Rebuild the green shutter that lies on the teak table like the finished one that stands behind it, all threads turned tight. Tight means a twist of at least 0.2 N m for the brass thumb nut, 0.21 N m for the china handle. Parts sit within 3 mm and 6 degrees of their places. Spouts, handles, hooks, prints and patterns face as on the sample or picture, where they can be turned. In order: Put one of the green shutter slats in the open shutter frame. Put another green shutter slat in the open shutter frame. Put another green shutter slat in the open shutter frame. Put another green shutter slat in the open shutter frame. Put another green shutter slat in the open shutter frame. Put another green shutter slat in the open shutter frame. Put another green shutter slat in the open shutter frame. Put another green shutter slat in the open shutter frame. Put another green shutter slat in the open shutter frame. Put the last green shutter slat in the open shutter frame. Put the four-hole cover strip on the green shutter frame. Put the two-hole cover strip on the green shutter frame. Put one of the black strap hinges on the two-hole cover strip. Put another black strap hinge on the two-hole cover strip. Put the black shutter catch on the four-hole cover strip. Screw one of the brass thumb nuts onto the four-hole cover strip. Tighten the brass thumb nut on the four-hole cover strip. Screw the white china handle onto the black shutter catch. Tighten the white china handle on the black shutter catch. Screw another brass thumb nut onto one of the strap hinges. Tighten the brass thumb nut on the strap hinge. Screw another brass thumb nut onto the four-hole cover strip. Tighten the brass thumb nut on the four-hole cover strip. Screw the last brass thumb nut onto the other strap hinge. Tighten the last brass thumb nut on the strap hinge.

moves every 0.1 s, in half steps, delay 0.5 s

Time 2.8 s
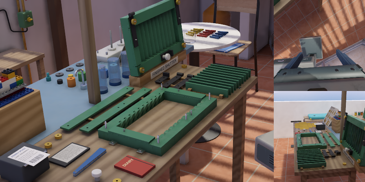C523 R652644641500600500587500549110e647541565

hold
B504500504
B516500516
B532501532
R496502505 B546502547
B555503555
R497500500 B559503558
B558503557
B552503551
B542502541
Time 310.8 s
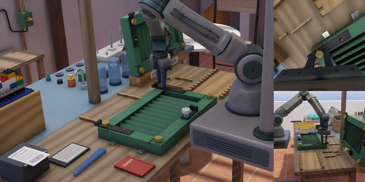C523 R515690703501600500536500407027e511583630

R502502499500582500500
R502502499500604500500e477536487
R500502500500600500500
R500502500500566500500
R500500500500528500500
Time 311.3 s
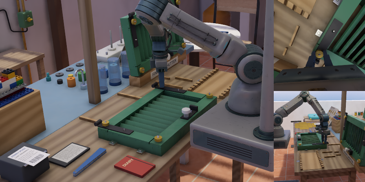C523 R515690703500600500502500400024e508586628

hold
hold
R500500500500500500510
R500500500500500500506
hold
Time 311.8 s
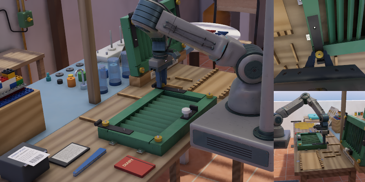C523 R515690703500600500437500423026e505592625

hold
hold
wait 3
R500482500
R500460500
R500432500e513472482
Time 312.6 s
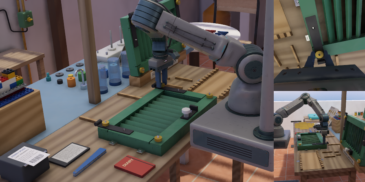C523 R515690703500600500434500424031e504592625

R500420500
R500430500
R500450500
R500474500
hold
hold
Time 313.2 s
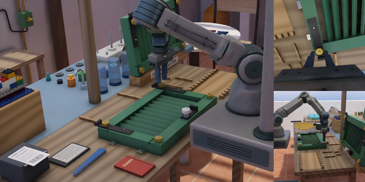C523 R515682703500600500435500424031e506589623

hold
hold
hold
hold
hold
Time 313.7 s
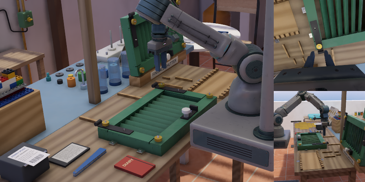C523 R515671703500600500434500424031e509583620

hold
hold
hold
hold
hold
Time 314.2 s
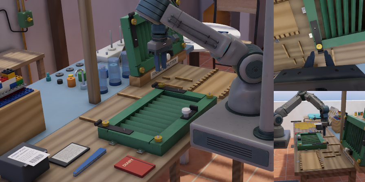C523 R515671703500600500434500424031e509583620

hold
hold
hold
hold
hold
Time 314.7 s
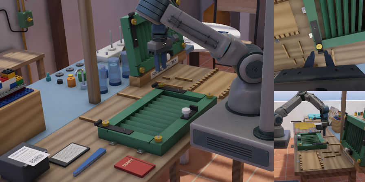C523 R515671703500600500434500424031e509583620

done
